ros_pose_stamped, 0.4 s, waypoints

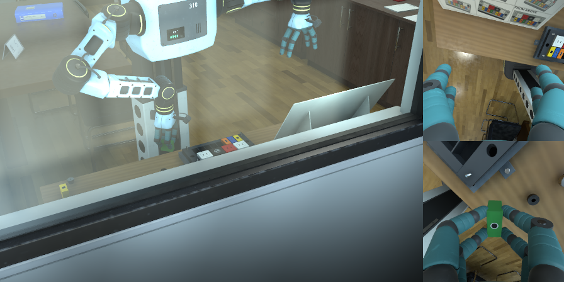R 220 -166 88, -12 4 -99, 62 -78 -11, 14, tips 19 -13 130, 19 17 131, -19 16 131, -19 -14 130. L 321 360 338, 0 0 -100, 0 -100 0, 112, tips 19 66 131, 19 -66 131, -19 -66 131, -19 66 131. Base. Camera 1537 -896 966, -71 49 -51, 59 81 -3
right_pose: {position: {x: 0.2196, y: -0.1662, z: 0.0879}, orientation: {x: -0.941, y: -0.331, z: 0.049, w: 0.040}}
right_gripper: {position: 0.0136}
right_thumb: {thumb_x: 0.0189, thumb_y: -0.0130, thumb_z: 0.1298}
right_index: {index_x: 0.0186, index_y: 0.0168, index_z: 0.1314}
right_middle: {middle_x: -0.0186, middle_y: 0.0158, middle_z: 0.1312}
right_ring: {ring_x: -0.0186, ring_y: -0.0141, ring_z: 0.1303}
left_pose: {position: {x: 0.3213, y: 0.3597, z: 0.3378}, orientation: {x: 1.000, y: 0.000, z: 0.000, w: 0.001}}
left_gripper: {position: 0.1117}
left_thumb: {thumb_x: 0.0186, thumb_y: 0.0661, thumb_z: 0.1310}
left_index: {index_x: 0.0186, index_y: -0.0661, index_z: 0.1311}
left_middle: {middle_x: -0.0186, middle_y: -0.0661, middle_z: 0.1310}
left_ring: {ring_x: -0.0186, ring_y: 0.0661, ring_z: 0.1310}
base: {forward: 0.0000, left: 0.0000, turn_left: 0.000}

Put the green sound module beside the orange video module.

right_pose: {position: {x: 0.2594, y: -0.0499, z: 0.0952}, orientation: {x: -0.996, y: -0.069, z: 0.033, w: 0.051}}
right_gripper: {position: 0.0000}
right_thumb: {thumb_x: 0.0188, thumb_y: 0.0170, thumb_z: 0.1105}
right_index: {index_x: 0.0186, index_y: -0.0297, index_z: 0.0938}
right_middle: {middle_x: -0.0186, middle_y: -0.0297, middle_z: 0.0944}
right_ring: {ring_x: -0.0186, ring_y: 0.0288, ring_z: 0.0963}
left_pose: {position: {x: 0.3223, y: 0.3606, z: 0.3371}, orientation: {x: 1.000, y: 0.000, z: 0.000, w: 0.001}}
